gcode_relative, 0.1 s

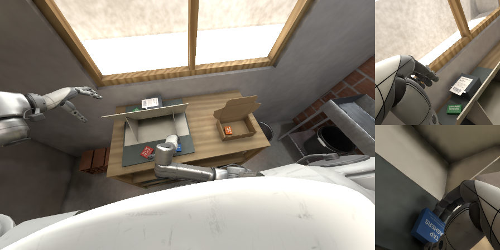R 420 9 814, -3 -21 -98, 99 -16 0, 45, tips 14 20 134, 25 81 135, 7 82 136, -11 77 132. L 542 331 1114, 14 -27 -95, -86 44 -25, 100, tips 9 7 134, 25 -109 136, 6 -109 135, -11 -110 132. Base. Head -11 58. Camera 121 -10 1537, 52 -10 -85, -19 -98 0

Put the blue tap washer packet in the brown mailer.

T1 G91 G1 X-0.2 Y-0.5 Z15.2 A0.0 B0.0 C0.0 S29.9
T2 G91 G1 X0.0 Y0.0 Z0.0 A0.0 B0.0 C0.0 S99.7
